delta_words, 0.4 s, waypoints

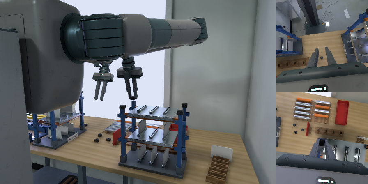R -29 198 1036, 11 95 29, 93 0 -36, 24. L -249 233 1156, -15 90 -40, -94 -1 35, 30. Base. Camera 1342, 0 17 99, 100 0 0

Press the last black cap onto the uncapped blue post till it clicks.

R right 3 down 7 away 6 tipaway 0 close 24 L tipaway 0 B500500500
